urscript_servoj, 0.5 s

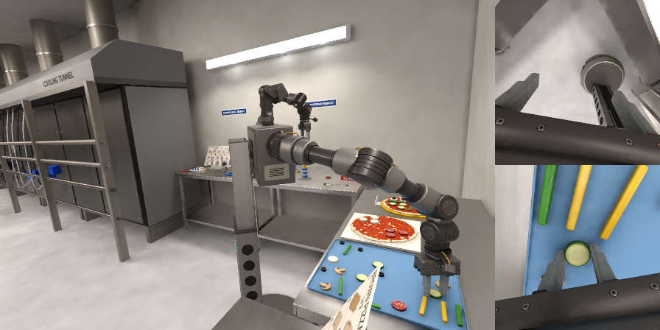R joints 84 66 -123 68 -53 11 17, 439 -644 18, 0 0 -100, -99 17 0, 37. L joints -11 136 21 124 -65 39 147, 378 414 411, 0 0 -100, 0 -100 0, 110. Torso joints 844. Base. Camera -178 -1303 624, 8 98 -20, 99 -10 -8
servoj([1.4635, 1.1472, -2.1384, 1.1893, -0.9305, 0.1882, 0.2888]) # right
rq_move(169) # right
servoj([-0.1882, 2.3692, 0.3742, 2.1692, -1.1299, 0.6744, 2.5605]) # left
rq_move(0) # left
set_torso([0.844])
set_base([0.000, 0.000, 0.0000])

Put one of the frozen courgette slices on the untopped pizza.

servoj([1.5479, 1.1862, -2.1171, 1.2857, -1.0223, 0.1411, 0.3127]) # right
rq_move(173) # right
servoj([-0.1873, 2.3679, 0.3729, 2.1692, -1.1306, 0.6738, 2.5589]) # left
set_base([0.000, 0.000, 0.0001])
